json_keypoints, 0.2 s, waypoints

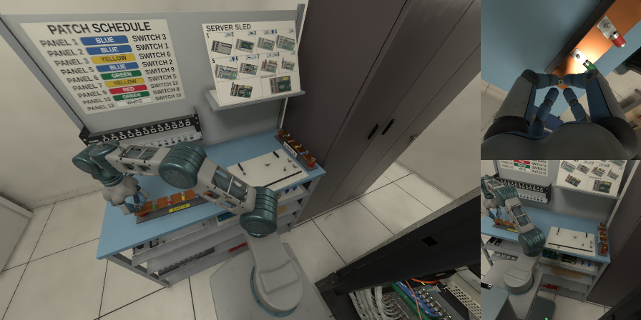R 482 413 88, 0 0 -100, -100 8 0, 20, tips 0 -19 158, 20 0 157, 0 20 158, -19 0 158. Base. Camera 16 134 675, 67 -25 -70, -35 -94 0
{"arm": {"points": [482.5, 413.3, 207.6, 501.9, 411.3, 87.5, 462.3, 414.6, 87.6], "thumb": [0.0, -19.2, 157.5], "index": [19.7, 0.0, 157.0], "middle": [0.0, 19.6, 157.6], "ring": [-19.4, 0.0, 157.6]}, "base": [0.0, 0.0, 0.000]}

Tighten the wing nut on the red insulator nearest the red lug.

{"arm": {"points": [482.5, 413.3, 204.4, 501.7, 412.1, 84.4, 462.6, 414.2, 84.4], "thumb": [0.0, -19.4, 157.6], "index": [19.8, 0.0, 157.0], "middle": [0.0, 19.1, 157.3], "ring": [-19.3, 0.0, 157.7]}}
